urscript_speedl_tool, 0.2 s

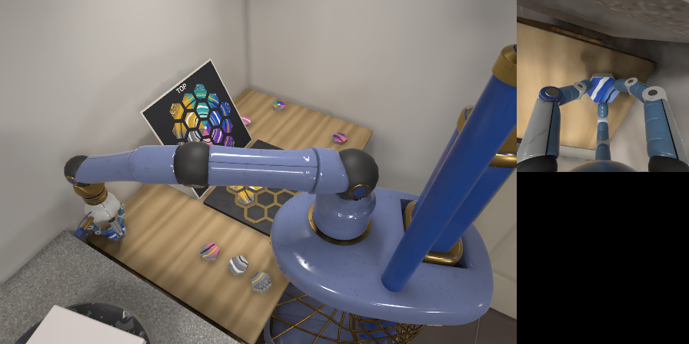R -430 866 568, 1 100 -1, -70 1 71, 39, tips 0 -26 147, 24 14 147, -24 14 147. Base. Camera 892, -1 74 67, 100 1 0

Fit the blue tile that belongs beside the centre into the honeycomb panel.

speedl(in_tool([0.000, 0.000, 0.000, 0.00, 0.00, 0.00]), a=5)
rq_move(220)
set_thumb([0.000, -0.006, -0.008])
set_index([0.000, -0.003, -0.009])
set_middle([0.005, -0.003, -0.010])
set_base([0.000, 0.000, 0.00])
